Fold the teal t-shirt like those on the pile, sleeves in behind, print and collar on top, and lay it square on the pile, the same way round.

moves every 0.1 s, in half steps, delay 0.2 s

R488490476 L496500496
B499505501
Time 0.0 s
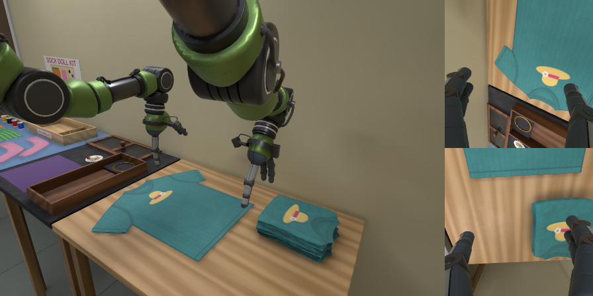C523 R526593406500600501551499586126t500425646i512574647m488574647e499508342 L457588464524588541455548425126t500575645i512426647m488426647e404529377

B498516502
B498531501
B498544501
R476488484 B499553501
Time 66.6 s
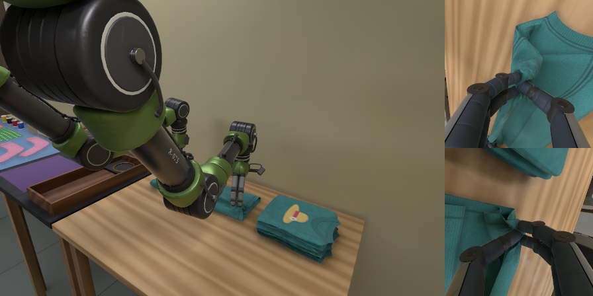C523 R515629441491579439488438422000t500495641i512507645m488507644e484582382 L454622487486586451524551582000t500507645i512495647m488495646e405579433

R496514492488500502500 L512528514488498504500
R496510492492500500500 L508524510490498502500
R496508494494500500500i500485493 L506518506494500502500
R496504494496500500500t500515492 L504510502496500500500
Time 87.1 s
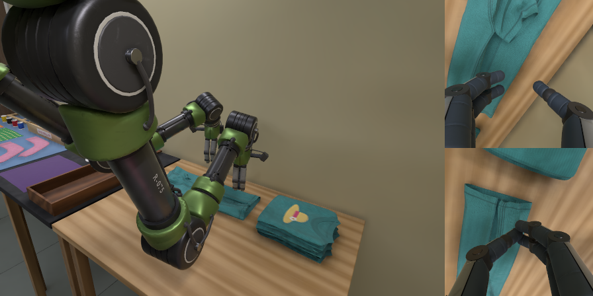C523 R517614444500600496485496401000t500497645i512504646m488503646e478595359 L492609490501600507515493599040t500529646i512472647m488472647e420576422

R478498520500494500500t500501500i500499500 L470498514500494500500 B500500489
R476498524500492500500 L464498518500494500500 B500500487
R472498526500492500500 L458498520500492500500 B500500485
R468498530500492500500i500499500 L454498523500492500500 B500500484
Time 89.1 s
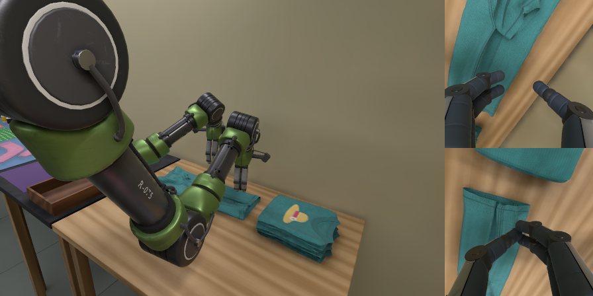C523 R518614442500600496484496401000t500496644i512504646m488504646e478589355 L494609489501600507516493598040t500529646i512472647m488472647e424586423

R458498540500488500500t500499500 L440498533502488500500 B500500479
R460498538502490500500 L444498531500490500500 B500500480
R462498536502490500500 L448498529500490500500 B500500481
R466498534500492500500 L452498525500492500500 B500500482
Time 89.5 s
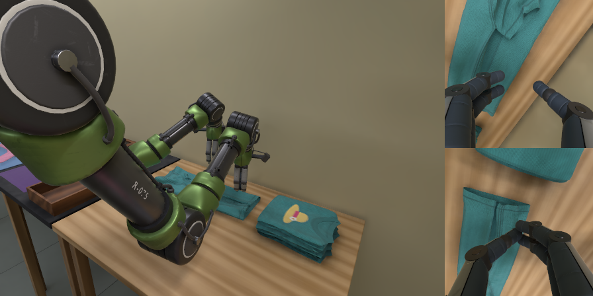C523 R518614442500600496484496401000t500496644i512504646m488504646e478587355 L494609489501600507516493598040t500529646i512472647m488472647e425588423

R468498530500492500500 L456498523500492502500 B500500484
R472500526500492502500 L460498520500492502500 B500500486
R476498522 L464498518 B500500488
R480498520500494500500 L470498514500494500500 B500500490
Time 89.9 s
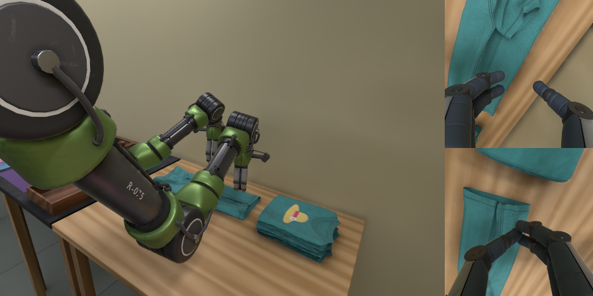C523 R518614442500600496484496401000t500496644i512504646m488504646e477586354 L494609489501600507516493598040t500529646i512472647m488472647e426589423

R482498516 L474498512 B500500492
R486498512500496500500 L480498510500496500500 B500500494
R490498508 L486498506 B500500496
R494498504 L492498502502498500500
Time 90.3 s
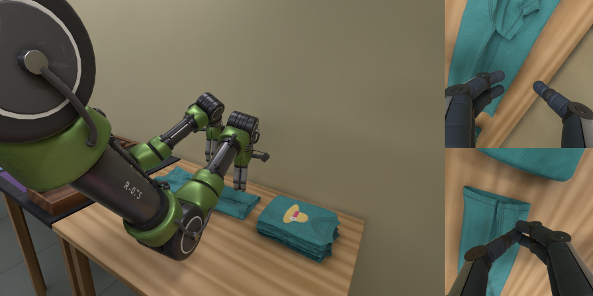C523 R517614443500600496484496401000t500496644i512504646m488504646e477584354 L494609490501600506516494599040t500529646i512472647m488472647e426590423

R496498500
hold
Ri500499500
hold
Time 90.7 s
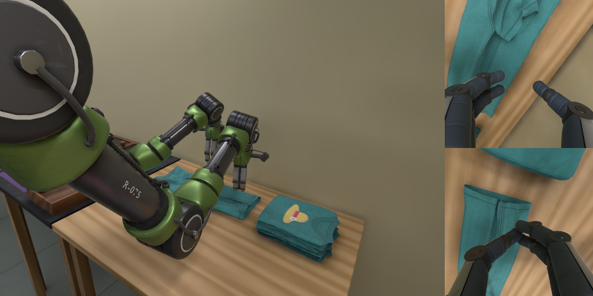C523 R517614443500600496485496401000t500496644i512504646m488504646e477584355 L493609490501600507516493599040t500529646i512472647m488472647e426590423

hold
R500498498500498500500i500501500 L500500492498494494500t500499500i500501500m500501500
R498500498500496500500t500493501i500507501m500507501 L500500486494488488500t500495499i500503499m500504499
R498500498500494498500t500482501i500517501m500518501 L500502480492480482500t500499500i500501500m500501500
R498500496500492498500t500477501i500518501m500522501 L500502478490476480500i500501500
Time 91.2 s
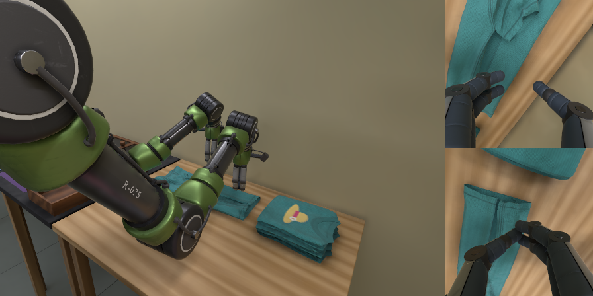C523 R517614443500600496485496401000t500496644i512504646m488504646e477584355 L493609490502600507514493599040t500529646i512472647m488472647e426590423

R498500496500492498500t500481500i500519500m500519500 L502502476488472476500t500501500
R500500496500490498500t500489500m500511500 L504500474486468474500
R500500496502490498500t500496500 L506498472486464472500
R498500496502488498500i500503500 L506498472484462470500
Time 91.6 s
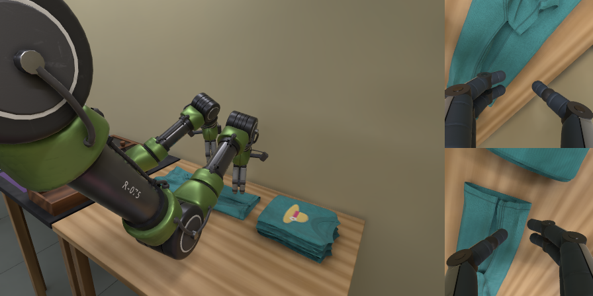C523 R517614443501600496489496401033t500474645i512523647m488525647e477584355 L494609486513599502500498600037t500528645i512473646m488473647e424591422

R498500496502486498500 L508496474484462468500
R498502496500486498500 L508494476484462468500
R498502496500484498500t500501500i500499500m500499500 L508492478484462470500
R498502496500484498500 L508492480484460472500
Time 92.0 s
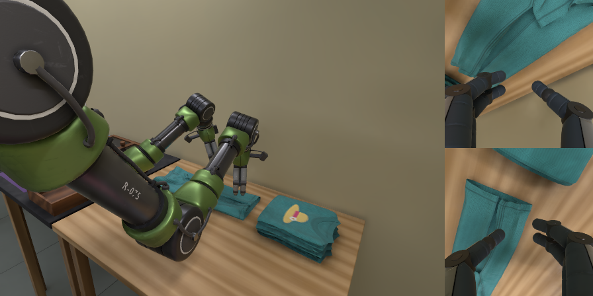C523 R517614443502600497496497400039t500471645i512527647m488527647e477584354 L495609482530595498480509598037t500527645i512473646m488473647e421593420

R498502496502482498500 L508490484484460472500
R498502496502482498500 L508490486484460472500
R498502496502480498500 L508490488484462472500
R498502496502480496500 L508488490486462472500
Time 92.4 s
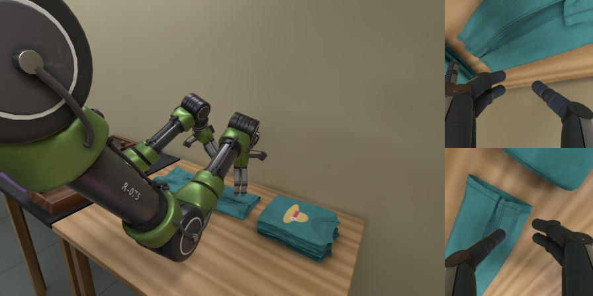C523 R516615443504600497505497400037t500472645i512527647m488527647e477585354 L497608479545589498461522590037t500527645i512473646m488473647e418594419

R498502496502480496500 L508488494486462474500
R498502496502482496500 L508488496486462474500
R498502496502482498500 L506488498484460476500
R498502496500480498500 L506488498484460476500
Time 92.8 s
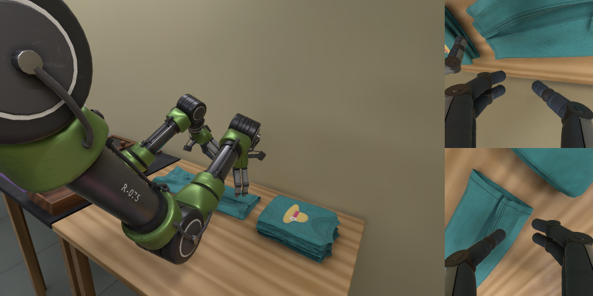C523 R516615443506600499516498401037t500472645i512526647m488527647e477585353 L499606478558581502448536577037t500527645i512473646m488473647e415595417

R498502496500480498500 L504486500484462476500
R498502496502480498500 L504486500486462476500
R498502496502480498500 L504488502486462478500
R496502496502480498500 L502488504486462478500
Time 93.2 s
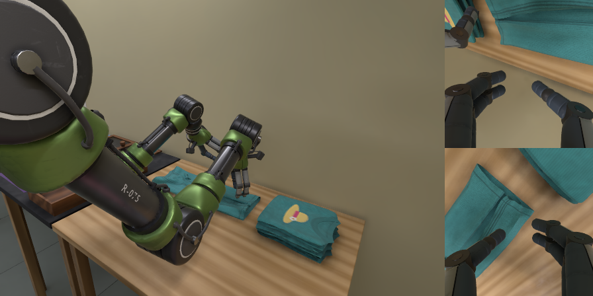C523 R516616442507600500527498404037t500472645i512526647m488527647e477585353 L500604479568573509438550561037t500527645i512473646m488473647e414596416

R498502496502482498500 L502488506484462478500
R498502496502482498500 L502488508486462478500
R498502496502482498500 L500488508486462478500
R498502496502480498500 L498490508486462480500
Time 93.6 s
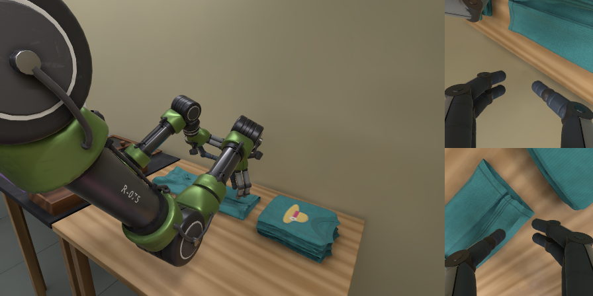C523 R516617442508600502537498407037t500472645i512526647m488527647e478585352 L501602480573565518434562542037t500527645i512473646m488473647e412597415

R498502496502480496500 L498490508484462480500
R498502496504480496500 L496490508484462480500
R498502496504480498500 L496492510484462480500
R498502496502482498500 L494492510486462482500
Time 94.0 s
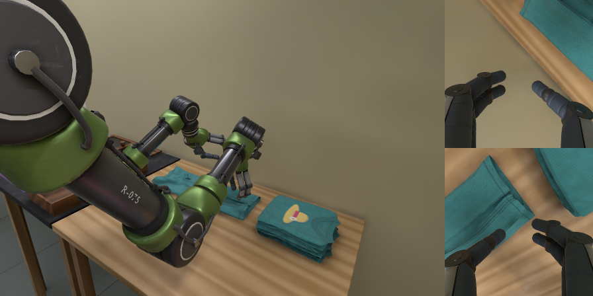C523 R516617442510599504547499412037t500472645i512526647m488527647e478585352 L501601482576559529435573522037t500527645i512473646m488473647e411597414

R498502496502484498500 L494492512486462482500
R498502496502484498500 L494492510486462482500
R498502496502486498500 L492494510484462482500
R498502496502486500500 L490494510484462482500
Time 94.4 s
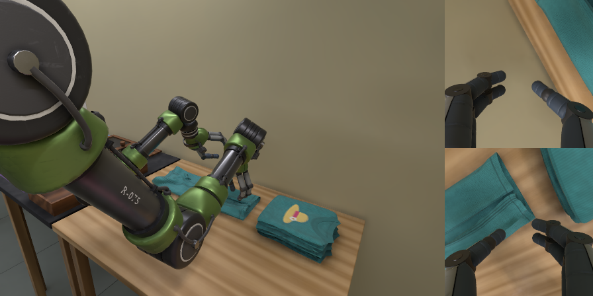C523 R515618442511599506555499417037t500472645i512526647m488527647e478586351 L500600484574554541440580502037t500527645i512473646m488473647e410597414

R498502496502488500500 L490496510484464482500
R500500496502488500500 L490496510484464484500
R500500496502490498500 L490498510486466484500
R498500496500490498500 L490498508486468486500
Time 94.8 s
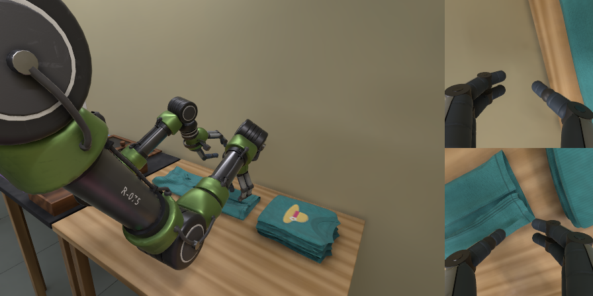C523 R515618441510599508562500421037t500472645i512526647m488527647e478586351 L499599487569551551450585483037t500527645i512473646m488473647e410598413

R498500496500492500500 L490498506488472488500
R498500498500494500500 L492498504490476490500
R498500498502496500500 L494498502
L496498500496492496500
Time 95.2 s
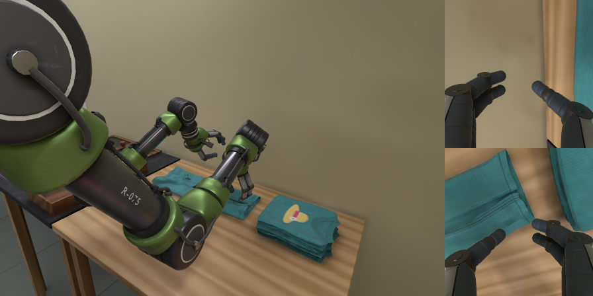C523 R515619441510599509566500425037t500472645i512526647m488527647e478586351 L497599488563550559461586469037t500527645i512473646m488473647e410598413

hold
hold
R500498498
hold
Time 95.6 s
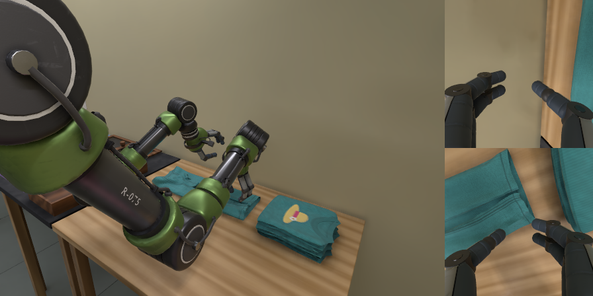C523 R515619441511599510567500425037t500472645i512526647m488527647e478586351 L496599489561550561465586464037t500527645i512473646m488473647e410598413

hold
L500498498
R500498496
L502496498
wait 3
R500500498 L496498498498494498500
L496500500496488496500
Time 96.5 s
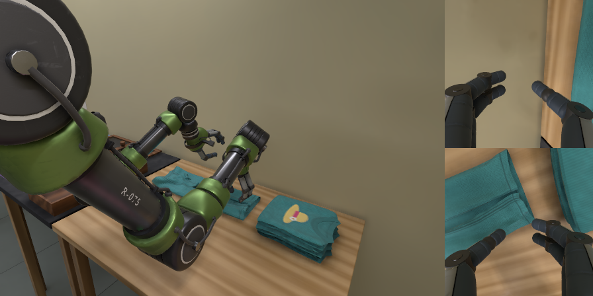C523 R515619441511599510567500425037t500472645i512526647m488527647e479586351 L497599489562550561465586464037t500527645i512473646m488473647e410597414

R500502498 L494500502492482492500
L494502502490478490500
R500502498 L494502504488472488500
R500502498500498500500 L492504504486470488500
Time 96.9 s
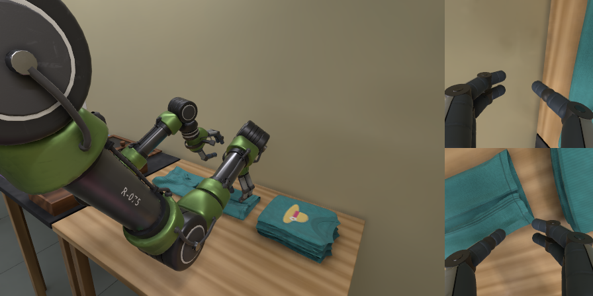C523 R515619441511599510567500425037t500472645i512526647m488527647e479586351 L496599489559550563469586460037t500527645i512473646m488473647e410598413

R498504498 L494506504484468488500
L496506502482468488500
R498504498 L498508502482468488500
R500504500 L498510502482468488500
